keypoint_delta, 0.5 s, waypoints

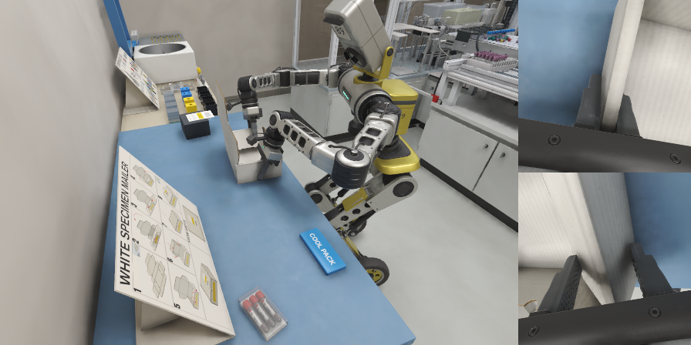R -39 571 1030, 9 92 -37, -23 38 90, 53. L -15 595 803, -35 93 -9, -25 0 97, 9. Base. Camera 1399, -2 59 81, 100 3 0

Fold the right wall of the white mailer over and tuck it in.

R496513471491540594502492552 L502508500497498493492498510 B500500500
